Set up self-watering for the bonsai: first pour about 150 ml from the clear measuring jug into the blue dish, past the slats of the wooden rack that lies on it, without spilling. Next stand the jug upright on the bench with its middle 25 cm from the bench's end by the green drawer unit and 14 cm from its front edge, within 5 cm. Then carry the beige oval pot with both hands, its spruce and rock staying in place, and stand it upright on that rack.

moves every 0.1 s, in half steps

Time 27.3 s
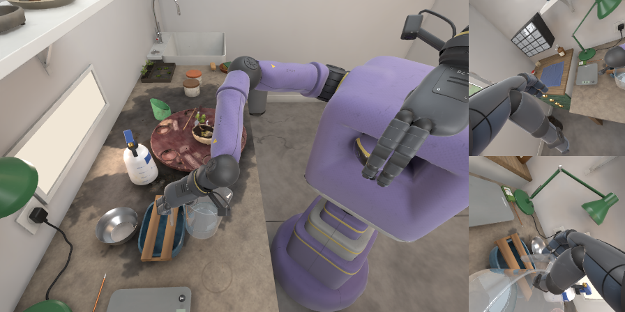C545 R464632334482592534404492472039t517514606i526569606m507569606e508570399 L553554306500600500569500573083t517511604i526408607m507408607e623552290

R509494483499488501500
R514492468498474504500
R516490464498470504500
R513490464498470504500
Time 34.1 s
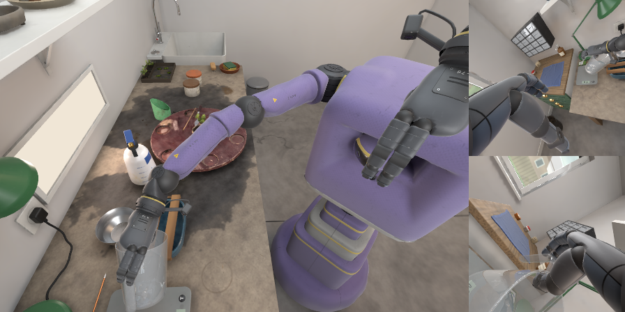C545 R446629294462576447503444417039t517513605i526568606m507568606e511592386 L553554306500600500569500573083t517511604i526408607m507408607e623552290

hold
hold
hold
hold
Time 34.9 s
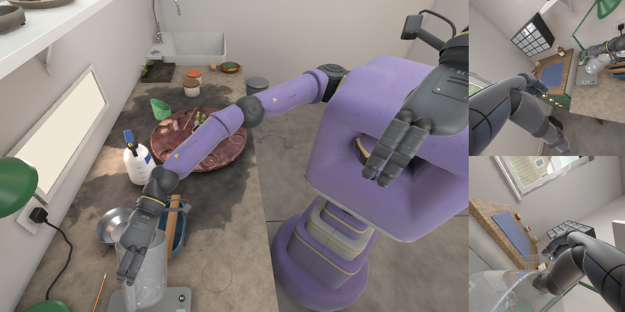C545 R446629294462576447503444417039t517513605i526568606m507568606e511592386 L553554306500600500569500573083t517511604i526408607m507408607e623552290

hold
hold
hold
hold
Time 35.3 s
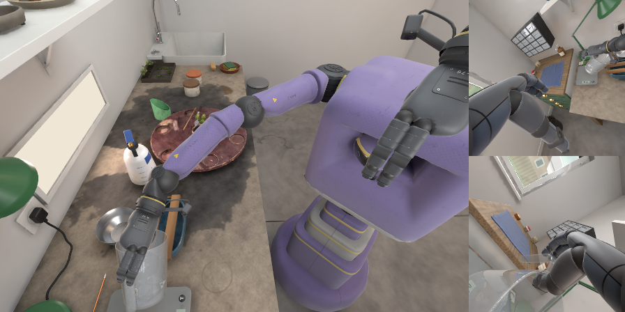C545 R446629294462576447503444417039t517513605i526568606m507568606e511592386 L553554306500600500569500573083t517511604i526408607m507408607e623552290

hold
hold
hold
hold
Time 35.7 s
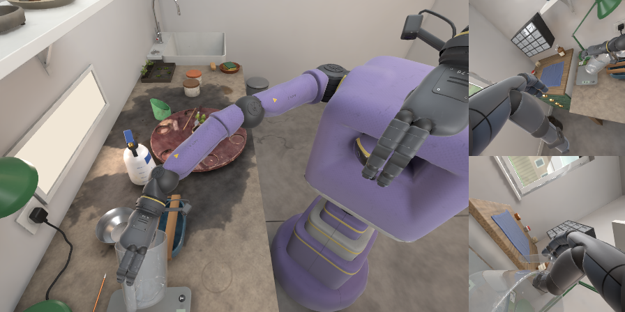C545 R446629294462576447503444417039t517513605i526568606m507568606e511592386 L553554306500600500569500573083t517511604i526408607m507408607e623552290

hold
hold
hold
hold
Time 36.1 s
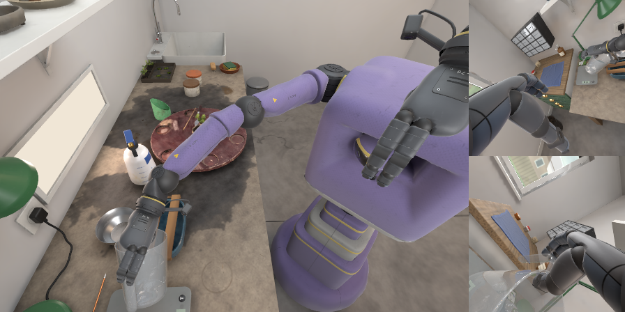C545 R446629294462576447503444417039t517513605i526568606m507568606e511592386 L553554306500600500569500573083t517511604i526408607m507408607e623552290

hold
hold
hold
hold
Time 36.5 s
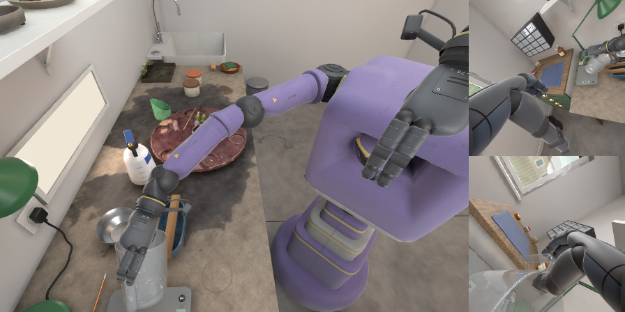C545 R446629294462576447503444417039t517513605i526568606m507568606e511592386 L553554306500600500569500573083t517511604i526408607m507408607e623552290

hold
hold
hold
hold
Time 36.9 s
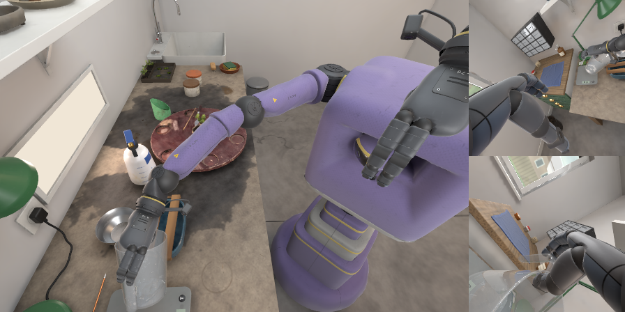C545 R446629294462576447503444417039t517513605i526568606m507568606e511592386 L553554306500600500569500573083t517511604i526408607m507408607e623552290

hold
hold
hold
hold
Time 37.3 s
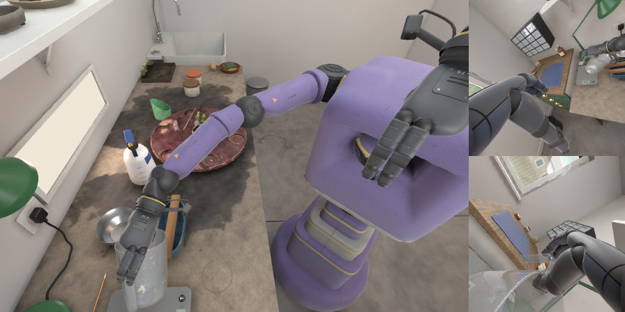C545 R446629294462576447503444417039t517513605i526568606m507568606e511592386 L553554306500600500569500573083t517511604i526408607m507408607e623552290

hold
hold
hold
hold
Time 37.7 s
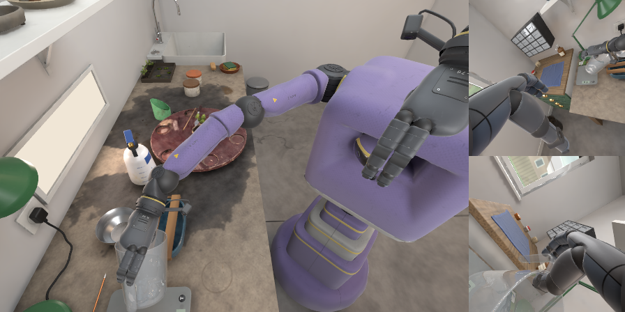C545 R446629294462576447503444417039t517513605i526568606m507568606e511592386 L553554306500600500569500573083t517511604i526408607m507408607e623552290

hold
hold
hold
hold
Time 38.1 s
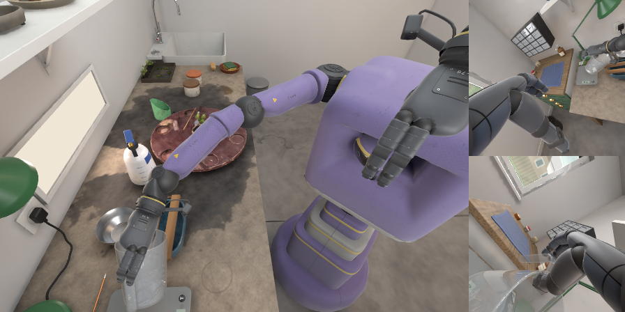C545 R446629294462576447503444417039t517513605i526568606m507568606e511592386 L553554306500600500569500573083t517511604i526408607m507408607e623552290

hold
hold
hold
hold
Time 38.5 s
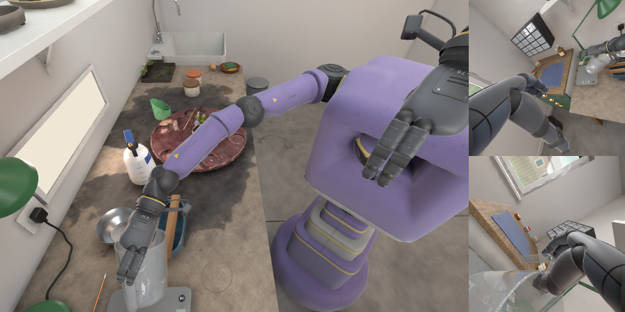C545 R446629294462576447503444417039t517513605i526568606m507568606e511592386 L553554306500600500569500573083t517511604i526408607m507408607e623552290

hold
hold
hold
hold
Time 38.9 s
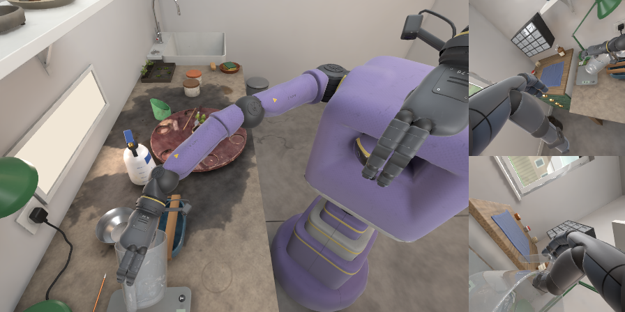C545 R446629294462576447503444417039t517513605i526568606m507568606e511592386 L553554306500600500569500573083t517511604i526408607m507408607e623552290

hold
hold
hold
hold
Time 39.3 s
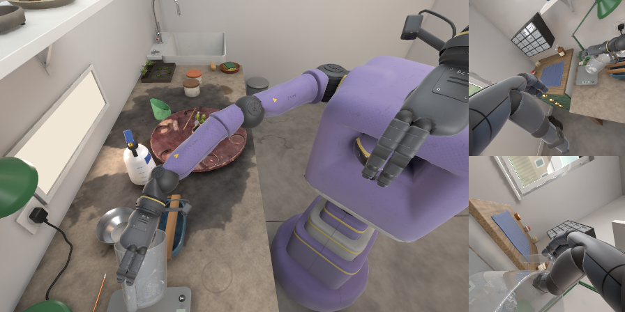C545 R446629294462576447503444417039t517513605i526568606m507568606e511592386 L553554306500600500569500573083t517511604i526408607m507408607e623552290

hold
hold
hold
hold
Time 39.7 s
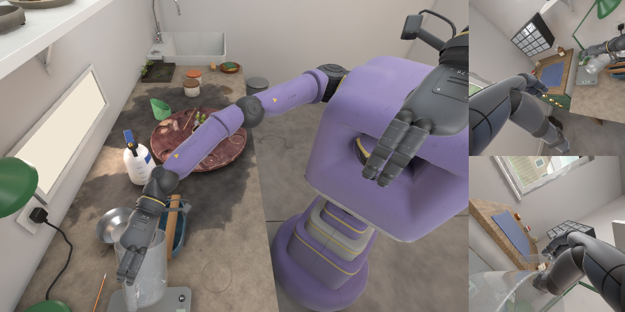C545 R446629294462576447503444417039t517513605i526568606m507568606e511592386 L553554306500600500569500573083t517511604i526408607m507408607e623552290

hold
hold
hold
hold
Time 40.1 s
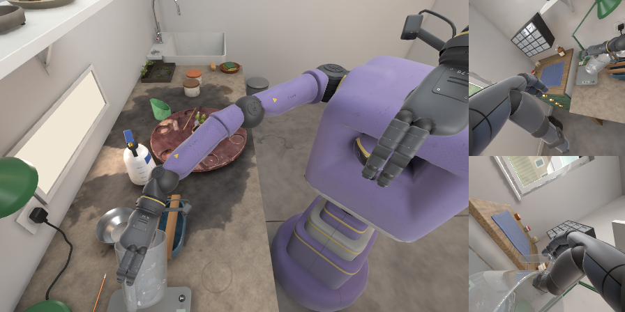C545 R446629294462576447503444417039t517513605i526568606m507568606e511592386 L553554306500600500569500573083t517511604i526408607m507408607e623552290

hold
hold
hold
hold
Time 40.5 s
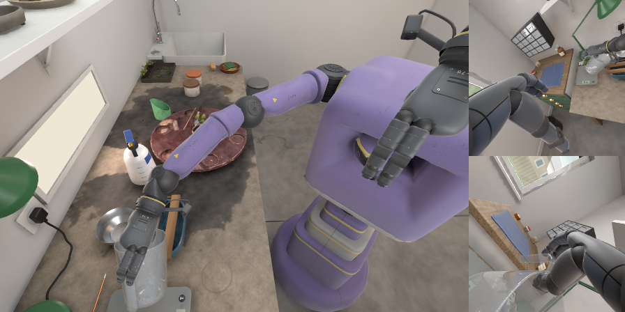C545 R446629294462576447503444417039t517513605i526568606m507568606e511592386 L553554306500600500569500573083t517511604i526408607m507408607e623552290

hold
hold
hold
hold
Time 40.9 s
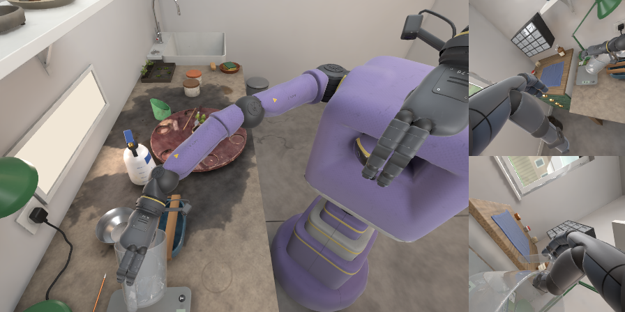C545 R446629294462576447503444417039t517513605i526568606m507568606e511592386 L553554306500600500569500573083t517511604i526408607m507408607e623552290

hold
hold
hold
hold
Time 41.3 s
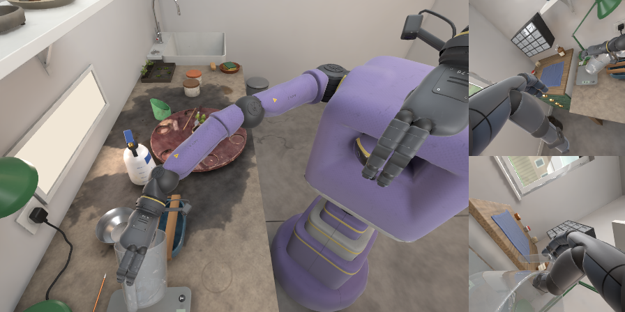C545 R446629294462576447503444417039t517513605i526568606m507568606e511592386 L553554306500600500569500573083t517511604i526408607m507408607e623552290

hold
hold
hold
hold
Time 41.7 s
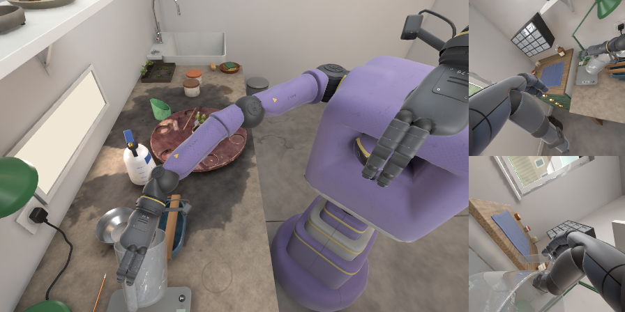C545 R446629294462576447503444417039t517513605i526568606m507568606e511592386 L553554306500600500569500573083t517511604i526408607m507408607e623552290

hold
hold
hold
hold
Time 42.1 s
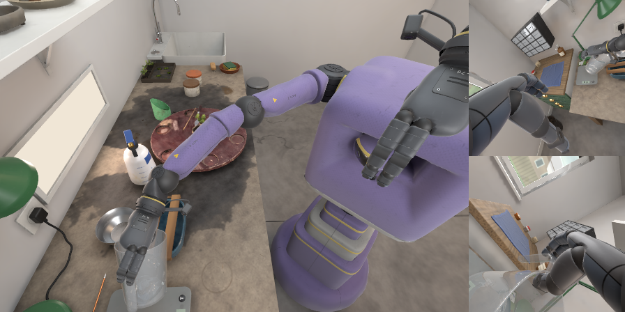C545 R446629294462576447503444417039t517513605i526568606m507568606e511592386 L553554306500600500569500573083t517511604i526408607m507408607e623552290

R507494505
R508498509497500500500
R508500512492500500500
R508500514489500500500
